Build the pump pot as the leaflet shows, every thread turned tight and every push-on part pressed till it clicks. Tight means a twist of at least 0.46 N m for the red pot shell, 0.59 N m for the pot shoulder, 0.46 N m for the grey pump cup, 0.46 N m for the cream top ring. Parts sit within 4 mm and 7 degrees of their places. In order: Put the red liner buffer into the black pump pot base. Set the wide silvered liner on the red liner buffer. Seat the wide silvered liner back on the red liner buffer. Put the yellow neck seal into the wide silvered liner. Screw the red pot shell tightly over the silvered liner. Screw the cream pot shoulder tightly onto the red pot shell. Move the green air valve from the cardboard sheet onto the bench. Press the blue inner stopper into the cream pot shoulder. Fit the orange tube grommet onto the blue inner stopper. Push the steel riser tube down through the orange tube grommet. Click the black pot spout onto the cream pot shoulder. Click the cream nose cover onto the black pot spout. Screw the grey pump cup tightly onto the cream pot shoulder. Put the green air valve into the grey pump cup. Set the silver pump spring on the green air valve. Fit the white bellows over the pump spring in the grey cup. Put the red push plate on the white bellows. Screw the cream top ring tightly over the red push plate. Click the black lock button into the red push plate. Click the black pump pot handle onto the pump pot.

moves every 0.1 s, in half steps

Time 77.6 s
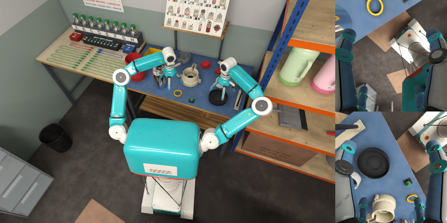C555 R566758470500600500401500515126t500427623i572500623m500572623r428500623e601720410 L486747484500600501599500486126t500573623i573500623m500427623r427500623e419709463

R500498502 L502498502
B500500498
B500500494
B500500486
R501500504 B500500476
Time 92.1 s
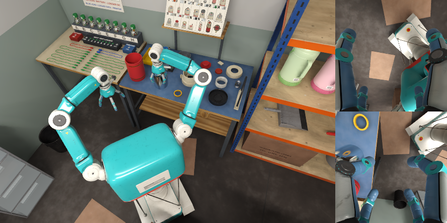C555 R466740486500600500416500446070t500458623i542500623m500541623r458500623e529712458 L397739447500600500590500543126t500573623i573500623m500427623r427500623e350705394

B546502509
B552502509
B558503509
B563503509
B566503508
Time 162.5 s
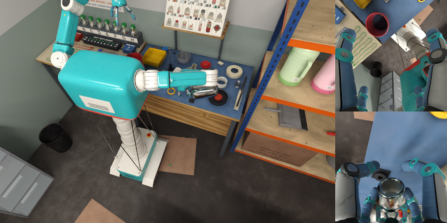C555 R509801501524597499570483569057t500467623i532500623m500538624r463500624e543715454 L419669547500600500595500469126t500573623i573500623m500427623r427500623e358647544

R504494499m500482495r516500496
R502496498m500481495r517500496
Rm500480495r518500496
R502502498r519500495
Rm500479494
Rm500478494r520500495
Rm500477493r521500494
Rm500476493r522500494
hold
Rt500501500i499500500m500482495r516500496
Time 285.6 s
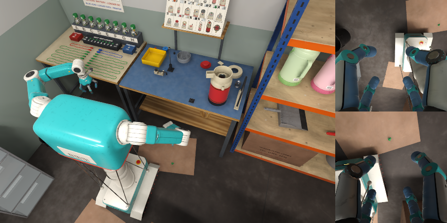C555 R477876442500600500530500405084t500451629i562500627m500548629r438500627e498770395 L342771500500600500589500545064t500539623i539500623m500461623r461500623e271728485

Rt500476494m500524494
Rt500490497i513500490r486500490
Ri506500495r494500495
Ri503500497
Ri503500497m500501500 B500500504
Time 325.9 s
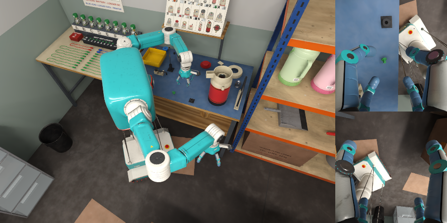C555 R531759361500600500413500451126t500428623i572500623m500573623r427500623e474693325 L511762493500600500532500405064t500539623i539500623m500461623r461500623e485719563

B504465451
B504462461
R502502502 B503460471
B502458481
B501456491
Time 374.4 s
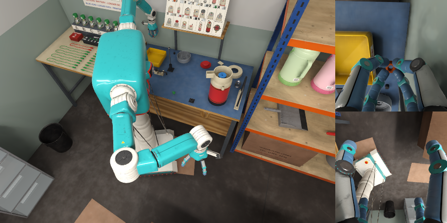C555 R515732346500600500406500467126t500428623i572500623m500573623r427500623e449671319 L450780653500600500461500592012t500512623i513500623m500486623r487500623e423674612

hold
L501502474500502500500
L499504441500504502500
L498502410500506502500
L499500392500510500500
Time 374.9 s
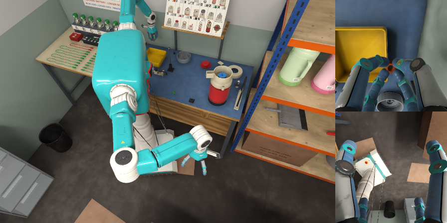C555 R515731346500600500406500466126t500428623i572500623m500573623r427500623e449671319 L450780638500600500465500594012t500512623i513500623m500486623r487500623e423667611

L501496380498514500500
L508492375498518500500
L517484375498522500500
L524476378498524502500
L535464388498526502500
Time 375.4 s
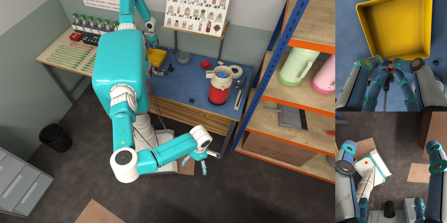C555 R515731346500600500406500466126t500428623i572500623m500573623r427500623e449671319 L453774605500600500484500599012t500512623i513500623m500486623r487500623e425656607

L545454398500528500500
L557444411500528500500
L565434420498528502500
L569428431498528502500
L572424438498528500500
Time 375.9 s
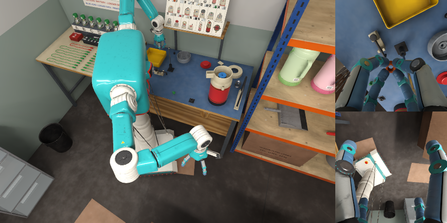C555 R515731346500600500406500466126t500428623i572500623m500573623r427500623e449671319 L470756582500600501510499599012t500512623i513500623m500486623r487500623e426650604

L573422444498528500500
L575420447498530500500
L574418449498532500500
L572416450500534502500e541624544
L570414450500540500500
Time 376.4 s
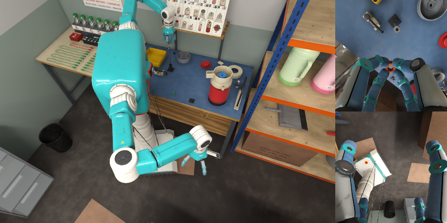C555 R515731346500600500406500467126t500428623i572500623m500573623r427500623e449671319 L488731567500600500539500592012t500512623i513500623m500486623r487500623e430667611

L567412445500546500500
L554412437500552500500
Re498498500 L542412428500560502500e624526468
L525414421500568502500e611480459
L508420414498570500500e589442455
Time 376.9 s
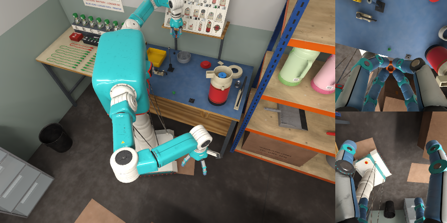C555 R515731346500600500406500467126t500428623i572500623m500573623r427500623e448671319 L499706547500600500582500557012t500512623i513500623m500486623r487500623e461681606

L493428413498566500500e571428454
L484436418498560500500e559430454
L486452434498544500500t500495498i491500496m501508496r507500497e542438459
L488470455500526500500e526452470
L494486479500512502500e513474482
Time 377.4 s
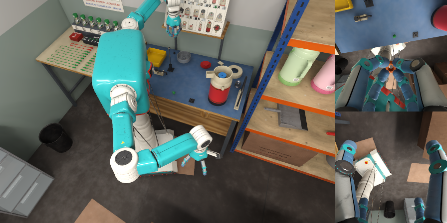C555 R515731346500600500406500467126t500428623i572500623m500573623r427500623e448671319 L495692529500600501598499519012t500512623i513500623m500487623r487500623e475664595

hold
L504502503498500500500
hold
B500500499
B500500493
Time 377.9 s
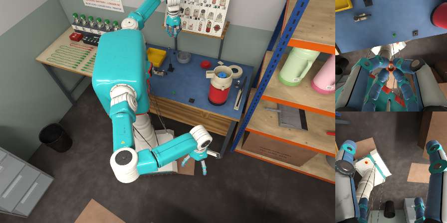C555 R515731346500600500406500467126t500428623i572500623m500573623r427500623e449671319 L495692528500600500598500518012t500512623i513500623m500487623r487500623e476664595

B500500480
R502502502 L504504503 B499500463
B500499449
R494500501 B500497441
L502504500 B501495434
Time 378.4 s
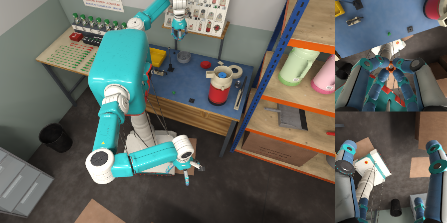C555 R495731335500600500402500482126t500428623i572500623m500573623r427500623e428670319 L504692518500600500600500503012t500512623i513500623m500487623r487500623e492664588

R502502500 L504504501 B501494427
B497497424
B497498423
B502499422
B504500426
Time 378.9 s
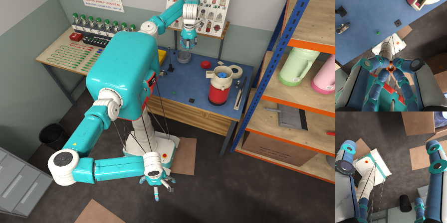C555 R464731321499600500400499504126t500428623i572500623m500573623r427500623e391664322 L513693497500600500598500480012t500512623i513500623m500487623r487500623e513663573

B506502429
R495506485 B503504448
B500506465
L511504496
R489496506 L492500511
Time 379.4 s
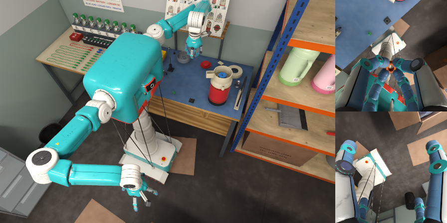C555 R450734312499600502401499516126t500428623i572500623m500573623r427500623e373663326 L520693480499600502595501469012t500512623i513500623m500487623r487500623e529663555

hold
R467482524
Re515564472
R495504485
hold
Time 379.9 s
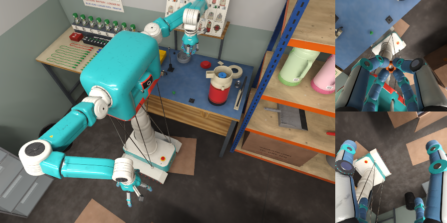C555 R444731315500600500401500517126t500428623i572500623m500573623r427500623e371661327 L516692484501600500595499468012t500512623i513500623m500487623r487500623e529662555

L506502491
Lt500494497i491501496m501507497r508501497
R479490516
R476488518 L484500521498500498500 B501500500
Li491501496m501507497r508501496 B507500500
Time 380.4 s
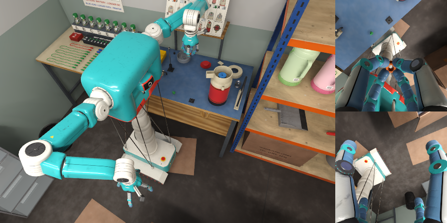C555 R445730316500600500401500517126t500428623i572500623m500573623r427500623e371659328 L515693485501600500595499468012t500512623i513500623m500486623r487500623e529662556

B516500500
B528500499
B538500497
B547500495
R520504504 L520508502 B555500493
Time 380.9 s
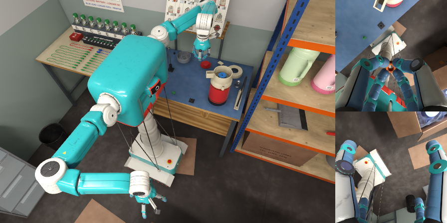C555 R463732304501600501401500516126t500428623i572500623m500573623r427500623e389668316 L533692473501600502595500469012t500512623i513500623m500486623r487500623e545664547

R516494521 B561499492
R502492521 B564499492
B566498492
B565498492
B562498493
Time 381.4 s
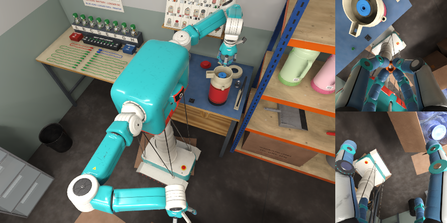C555 R494731291500600500401500516126t500428623i572500623m500573623r427500623e421670301 L565692459501600501595499468012t500512623i513500623m500486623r487500623e576664533

B558498494
B551498495
R488498508500500498500 B542498499
B533497501
B522497501
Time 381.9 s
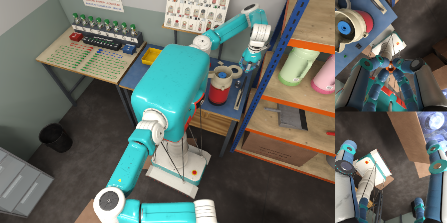C555 R513732280500600501402500518126t500428623i572500623m500573623r427500623e441670291 L587693448501600501594500466012t500512623i513500623m500486623r487500623e600664520

B511497504
Li491501495r507501496
Li491501495r507501496
Li491501495r507501496
Li492501496m501508497r508501497
